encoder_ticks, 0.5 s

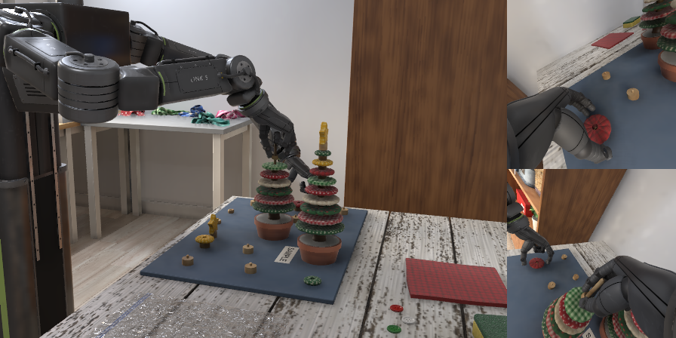R joints 72 33 -78 99 61 -56 42, 552 -7 196, -9 21 -97, 87 50 3, 8, tips 13 29 105, 20 48 105, 5 50 106, -8 36 49, -19 35 44. L joints 68 51 -101 88 64 -21 47, 561 200 34, -6 -34 -94, -98 18 0, 58, tips 13 -4 105, 20 -75 105, 6 -74 106, -8 -34 55, -18 -33 50. Torso joints 747. Base. Camera 843 -1085 409, -29 93 -22, 95 30 1
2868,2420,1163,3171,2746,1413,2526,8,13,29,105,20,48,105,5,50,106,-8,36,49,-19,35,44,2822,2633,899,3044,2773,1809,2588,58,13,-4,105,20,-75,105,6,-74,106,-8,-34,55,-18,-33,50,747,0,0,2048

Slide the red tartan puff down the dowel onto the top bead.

2854,2420,1161,3165,2739,1428,2523,7,13,28,104,20,50,105,5,51,106,-8,36,49,-18,35,44,2816,2630,900,3039,2766,1813,2591,45,13,-9,105,20,-66,105,6,-65,106,-8,-34,55,-17,-33,50,747,0,0,2048
